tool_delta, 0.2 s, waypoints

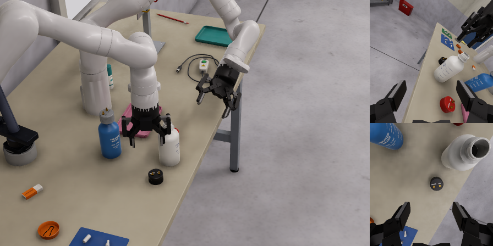R -137 1123 1370, -2 100 4, 100 1 8, 74. L 58 1158 1572, -38 39 -84, -84 -52 14, 85. Camera 1284, -2 61 79, 100 3 0

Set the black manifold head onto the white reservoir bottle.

R500505511499499494497 L498501517487501514500
